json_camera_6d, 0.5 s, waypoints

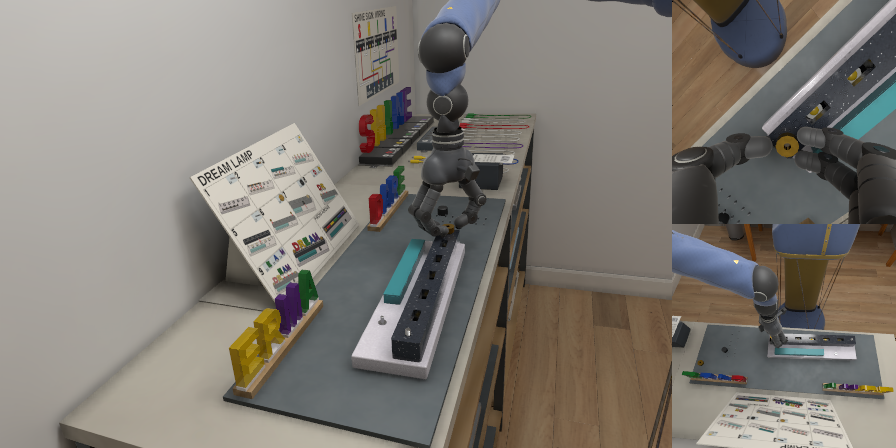R 235 11 1094, 10 92 39, -92 23 -30, 27, tips 0 -25 159, 15 24 160, -15 24 160. Base. Camera 1392, -9 -92 -39
{"arm": {"position": [0.235, 0.011, 1.094], "rotation": [0.367, 0.326, -0.871, -0.925, 0.227, -0.304], "gripper": 0.027, "thumb": [0.000, -0.025, 0.159], "index": [0.015, 0.024, 0.160], "middle": [-0.015, 0.024, 0.160]}, "base": [0.000, 0.000, 0.000]}

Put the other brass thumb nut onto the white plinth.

{"arm": {"position": [0.227, -0.074, 1.081], "rotation": [0.440, 0.306, -0.844, -0.893, 0.251, -0.375], "gripper": 0.028, "thumb": [0.000, -0.026, 0.159], "index": [0.015, 0.025, 0.160], "middle": [-0.015, 0.025, 0.160]}, "base": [0.000, 0.000, 0.000]}
